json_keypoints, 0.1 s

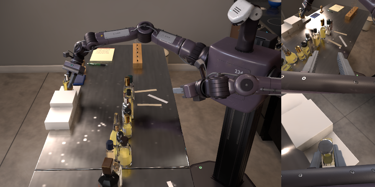R 556 -697 71, 64 14 -75, 21 -98 0, 22. L 440 -55 271, -21 -84 -49, -96 27 -5, 44. Camera 1227 480 855, -61 -58 -54, -69 72 0
{"right": {"points": [478.4, -713.6, 161.3, 551.4, -677.0, 70.9, 560.2, -717.7, 71.1]}, "left": {"points": [465.5, 46.5, 330.0, 409.5, -46.2, 269.4, 470.6, -63.3, 272.4]}}

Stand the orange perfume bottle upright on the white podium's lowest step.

{"right": {"points": [478.4, -713.4, 160.5, 548.5, -664.0, 70.0, 562.7, -730.1, 70.2]}, "left": {"points": [465.5, 46.5, 329.9, 409.4, -46.2, 269.3, 470.7, -63.3, 272.3]}}
